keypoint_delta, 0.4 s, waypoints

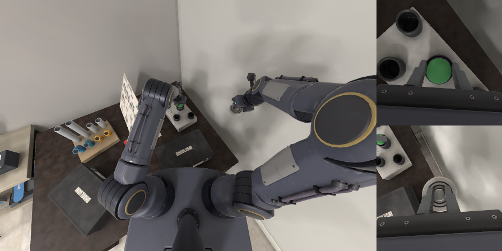R 246 495 409, -5 91 42, 99 0 14, 21. L -63 733 640, 9 91 41, 98 0 -22, 48. Base. Head 0 59. Camera 847, 0 86 52, 100 0 0

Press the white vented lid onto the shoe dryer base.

R500500500520500503479500497 L500507500496500500505500499 B500500500
